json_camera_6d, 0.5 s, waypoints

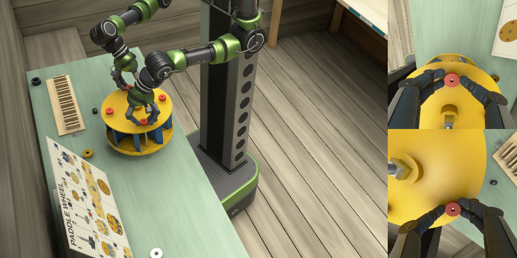R -246 -160 1619, 1 70 72, -93 -25 25, 24, tips 0 -21 145, 12 19 147, -12 20 146. L -175 -28 1487, 0 70 72, -94 24 -23, 26, tips 0 22 145, 12 -22 146, -12 -21 146. Base. Camera 1230, -1 -70 -71
{"right": {"position": [-0.246, -0.160, 1.619], "rotation": [-0.357, 0.671, -0.650, -0.934, -0.253, 0.252], "gripper": 0.024, "thumb": [0.000, -0.021, 0.145], "index": [0.012, 0.019, 0.147], "middle": [-0.012, 0.020, 0.146]}, "left": {"position": [-0.175, -0.028, 1.487], "rotation": [0.335, 0.676, -0.657, -0.942, 0.243, -0.230], "gripper": 0.026, "thumb": [0.000, 0.022, 0.145], "index": [0.012, -0.022, 0.146], "middle": [-0.012, -0.021, 0.146]}, "base": [0.000, 0.000, 0.000]}

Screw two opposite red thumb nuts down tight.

{"right": {"position": [-0.247, -0.161, 1.619], "rotation": [-0.999, 0.044, -0.031, -0.053, -0.715, 0.697], "gripper": 0.003, "thumb": [0.000, -0.005, 0.140], "index": [0.012, 0.007, 0.143], "middle": [-0.012, 0.009, 0.143]}, "left": {"position": [-0.175, -0.028, 1.489], "rotation": [-0.640, 0.552, -0.534, -0.768, -0.451, 0.455], "gripper": 0.007, "thumb": [0.000, 0.013, 0.142], "index": [0.012, -0.013, 0.144], "middle": [-0.012, -0.013, 0.145]}, "base": [0.000, 0.000, 0.000]}
